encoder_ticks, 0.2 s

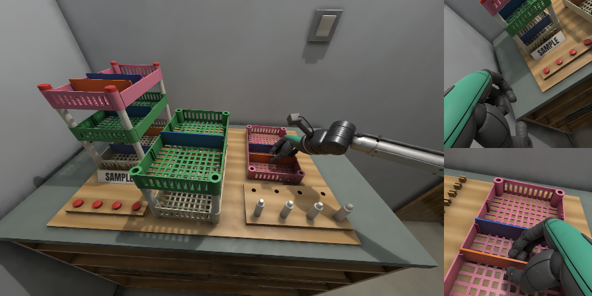R joints 85 79 -86 120 59 -48 82, 518 -240 925, 10 46 -88, 94 -34 -7, 13, tips 15 32 124, 23 59 126, 6 60 125, -10 42 57, -22 41 52. L joints 120 134 -67 132 111 -92 -6, 226 445 1112, 0 0 -100, -99 15 0, 19, tips 17 -23 107, 17 -71 107, 7 -44 74, -10 -40 66, -21 -39 60. Torso joints 235. Base. Camera 148 -9 1296, 76 -9 -64, -10 -99 1
3017,2943,1067,3415,2724,1501,2985,13,15,32,124,23,59,126,6,60,125,-10,42,57,-22,41,52,3414,3571,1283,3551,3308,997,1978,19,17,-23,107,17,-71,107,7,-44,74,-10,-40,66,-21,-39,60,235,0,0,2048

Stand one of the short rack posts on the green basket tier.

3017,2943,1067,3415,2724,1501,2985,12,15,32,124,24,61,125,6,61,125,-10,40,61,-21,40,57,3414,3571,1283,3551,3308,997,1978,19,17,-23,107,17,-71,108,6,-44,74,-10,-40,66,-21,-39,60,235,0,0,2048
